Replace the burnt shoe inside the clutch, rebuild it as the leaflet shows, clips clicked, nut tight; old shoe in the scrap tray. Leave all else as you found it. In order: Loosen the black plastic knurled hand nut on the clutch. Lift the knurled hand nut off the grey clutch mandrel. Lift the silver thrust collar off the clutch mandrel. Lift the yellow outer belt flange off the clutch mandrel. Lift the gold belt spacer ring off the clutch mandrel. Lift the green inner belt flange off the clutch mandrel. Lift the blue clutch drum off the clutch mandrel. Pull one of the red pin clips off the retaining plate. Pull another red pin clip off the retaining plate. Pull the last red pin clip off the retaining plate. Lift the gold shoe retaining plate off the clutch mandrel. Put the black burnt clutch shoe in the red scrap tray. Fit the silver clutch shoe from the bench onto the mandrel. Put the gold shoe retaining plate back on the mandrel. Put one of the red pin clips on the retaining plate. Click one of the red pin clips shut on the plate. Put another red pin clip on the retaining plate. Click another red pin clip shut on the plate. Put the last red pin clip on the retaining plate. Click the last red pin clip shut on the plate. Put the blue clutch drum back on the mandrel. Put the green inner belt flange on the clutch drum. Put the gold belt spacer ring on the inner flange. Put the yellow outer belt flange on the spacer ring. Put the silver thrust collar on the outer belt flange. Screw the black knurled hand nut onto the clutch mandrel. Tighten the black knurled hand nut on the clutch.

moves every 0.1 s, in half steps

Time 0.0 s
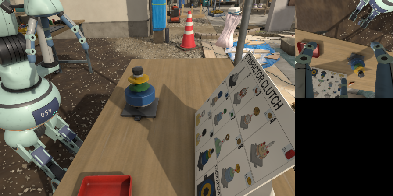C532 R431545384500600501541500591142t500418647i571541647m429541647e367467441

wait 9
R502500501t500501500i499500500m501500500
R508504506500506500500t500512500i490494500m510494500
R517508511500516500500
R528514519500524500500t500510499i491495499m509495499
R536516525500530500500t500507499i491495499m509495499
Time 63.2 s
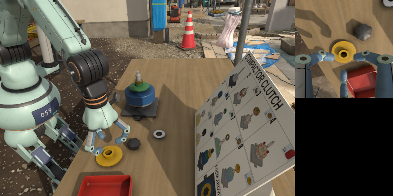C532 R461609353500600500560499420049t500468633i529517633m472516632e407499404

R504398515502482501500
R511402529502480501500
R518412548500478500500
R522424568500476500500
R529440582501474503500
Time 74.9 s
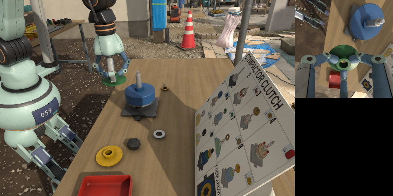C532 R465577392501600500593500462028t500477632i519510632m481510632e394478428

R454556432500516500500
R466578450499514502500
R478592468499512502500
R488598482499510502500
R494598491500510500500
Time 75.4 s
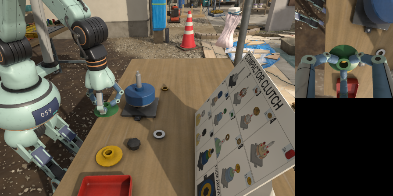C532 R458598382500600500588501452028t500477632i519510632m481510632e399484420

R498592496498508499500i491494495m509494495
R499584497498506499500
R500572500500506500500
R500562500
R500544500498502499500
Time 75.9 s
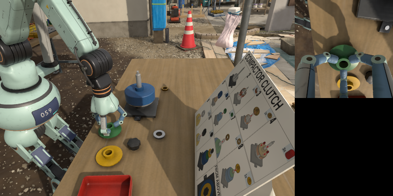C532 R457621381499600500585501447028t500477632i519510632m481510632e408493414

R499528502498502499500
R499512502
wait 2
R500502500t500503499i496497498m504497498
Rt500501500i499500500m501500500
Rt500498500i502501500m498501500
Rt500496500i503502500m497502500
Rt500491501i508505500m492505500
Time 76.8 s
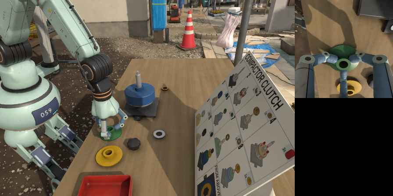C532 R457624381500600500584500446034t500474632i521511632m479511632e410495413

Rt500491502i509506501m491506501
Rt500492502i507505501
Rt500494501i502502500m498502500
R500494500t500496501
R500480500t500498501
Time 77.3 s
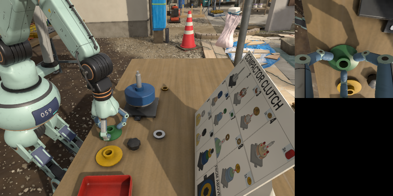C532 R457623381500600500584500447052t500463634i528516632m472516632e410495413

R500460500t500503499
R500442500500496500500t500504499
R500422500500494500500t500504499
R499406502502494501500
R502396504502492501500
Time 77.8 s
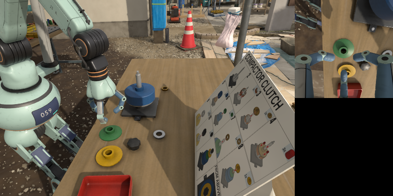C532 R457603381500600500587500450049t500468633i528516632m472516632e402486418

R508396510500490500500
R516400523500488500500
R525406538500486500500
R536424554502484501500
R548448569502484501500
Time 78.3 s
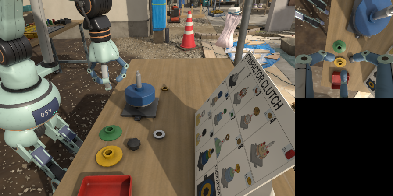C532 R464578391500600500592500462049t500468633i528516632m472516632e394479427

R557470580500484500500
R560488586500484500500
R561500588500484500500
R563504589502484501500
R555520576503486499500
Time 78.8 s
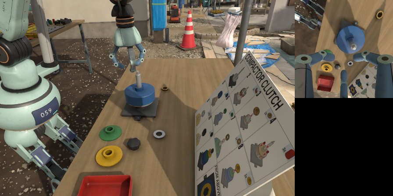C532 R479576412500600499597500475049t500468633i528516632m472516632e401481433

R538548555501490498500
R520572528
R508584510
R502578501
R498568499
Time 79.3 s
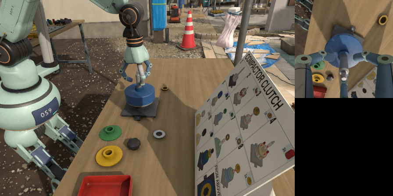C532 R484596420500600500598500479049t500468633i528516632m472516632e410488434

R498552499
R500536500
R500520500
R500508500
hold
hold
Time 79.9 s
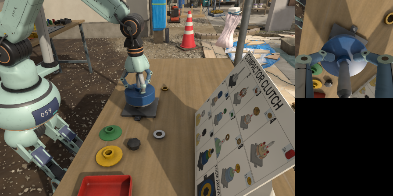C532 R484603420500600500598500479049t500468633i528516632m472516632e413491433

Rt500511500i489494500m511494500
hold
hold
Rt500500499i499499500m500499500
Rt500505497i494496496m506496496
Rt500510494i487492491m513492491
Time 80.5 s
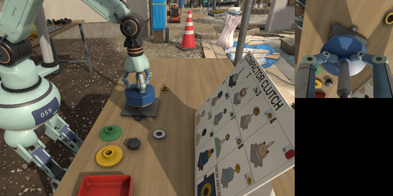C532 R484603420500600500598500479032t500476633i521512633m479512633e413491433

Rt500514492i482490487m518490487
hold
R500492500i484491489
R500478500
R500456500
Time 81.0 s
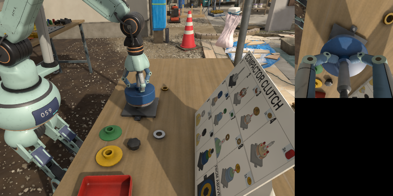C532 R484600420500600500598500479029t500478633i519512632m480511632e413490433

R500434500
R500416500
R500406500
R498404499
R497406501
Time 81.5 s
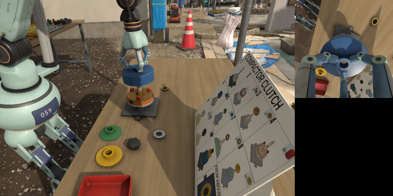C532 R484578420500600500598500479029t500478633i519512632m480511632e405484435

R502416516500496500500
R508432544500492500500
R514456575499490502500
R517478596500488500500
R519492604502486501500
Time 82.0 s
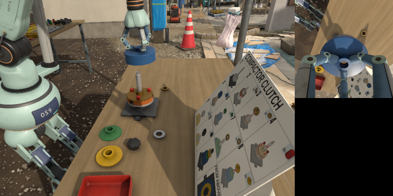C532 R487566437500600500599500488029t500478633i519512632m480511632e403481440

R517498603502486501500
R519500604500484500500
R519504604501484498500
R519508604501484498500
R517516603500484500500
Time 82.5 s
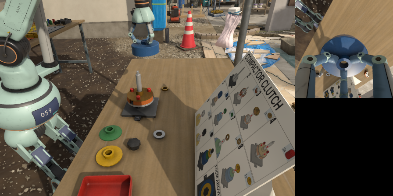C532 R493569465500600499600500502029t500478633i519512632m480511632e408485449

R519526600500484500500
R518538594503482499500
R515552585503482499500i485489489
R512566571501484498500
R509582554501484498500
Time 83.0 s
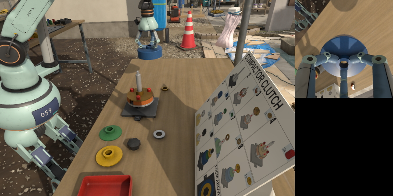C532 R497584489500600500598500518029t500478633i520512632m481511632e417494460

R506590533500486500500
R504592515500490500500
R501588506501492498500
R498580499501492498500
R499566497500494500500
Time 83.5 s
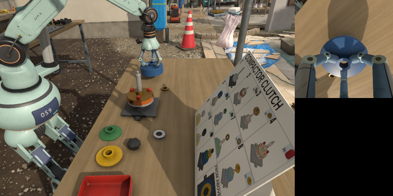C532 R497608492500600500596500527029t500478633i520511632m481511632e425503465

R499550497500496500500
R498532499
R498516499
hold
hold
hold
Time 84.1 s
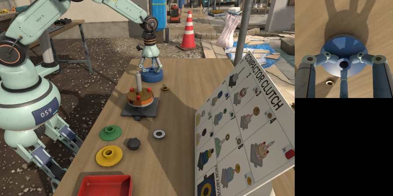C532 R497616492500600500596500528029t500478632i520512632m480512632e428507465

R500500500t500507496i491494495m509495495
Rt500501500i499500500m501500500
Rt500498500i502501500m498501500
Rt500496500i503502500m497502500
Rt500491500i507504500m493504500
Rt500492500i507504500m493504500
Rt500495500i505502500m495502500
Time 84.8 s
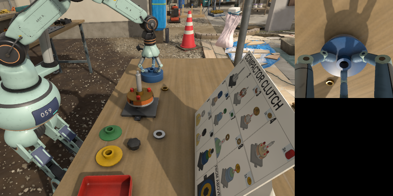C532 R497615492500600500596500528042t500471633i525515633m475515633e428507465

Rm498501500
R500494500
R500480500
R500462500
R498446499500502500500
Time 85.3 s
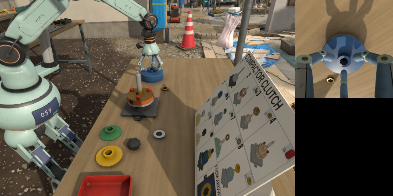C532 R497611492500600500596500528049t500468633i528516633m472516633e426505465

R499428494500506500500
R496412488502510501500
R495406472502514501500
R491412453499516502500
R487426433499518502500
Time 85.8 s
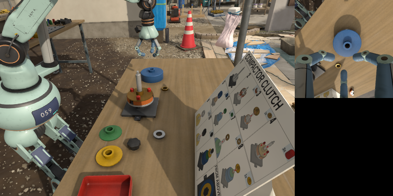C532 R496589486500600500598500518049t500468633i528516633m472516633e419495460

R485440419500518500500
R484454409500518500500
R481468403499518502500
R483478401499516502500
R482484398499516502500
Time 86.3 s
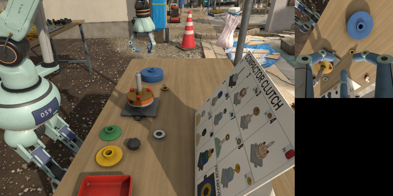C532 R492577461500600500600500502049t500468633i528516633m472516633e410486449

R481492400499516502500
R481498400498516499500
R482500398498516499500
R483500401499516502500
R486500411499514502500
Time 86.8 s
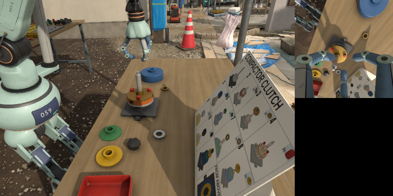C532 R487576434500600500599500486049t500468633i528516633m472516633e405483439

R487500426498512499500
R488502443498508499500
R491506463499506502500
R497506479
R501502491
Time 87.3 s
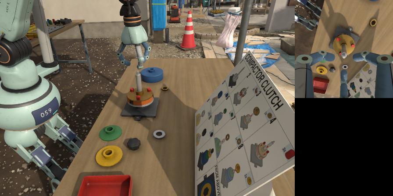C532 R484577420500600500598501479049t500468633i528516633m472516633e404483435

hold
hold
hold
hold
R507496504500508500500t500505500i495498500m504497500
R514494507497518501500
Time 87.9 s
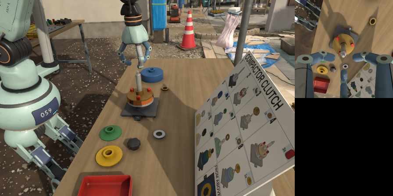C532 R485576420500600500597500477047t500469633i527516633m473516633e405483435

R520496509495526504500i496498500m505497500
R525498512496532507500t500505500i496497500m505498500
R530502513496534507500t500504499i498498499m503499499
R528506512497534505500t500507497i492495496m507496496
R524522511498528503500t500501499i497498498m503498498
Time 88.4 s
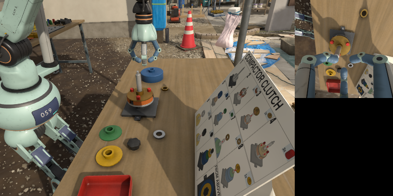C532 R492577423494600496585504448028t500478631i519511631m481511631e412489436

R519542508498522503500t500505497i491495495m509495495
R509562504t500499501i499500501m501499501
R504576501500504500500t500498502i503502503m497502503
R500582500
R500580500
